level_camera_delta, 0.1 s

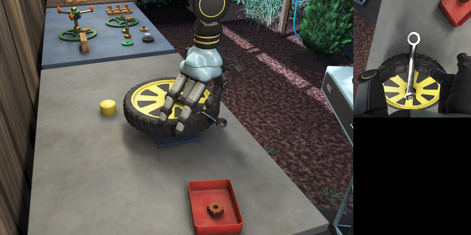R 68 434 711, 0 100 0, -73 0 -68, 17, tips 0 -23 158, 30 114 165, 0 18 160, -30 113 165. Camera 563, 0 54 84, 100 0 0

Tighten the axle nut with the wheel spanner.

R518500479500499500513t500495500i500509493m500508500r500509494
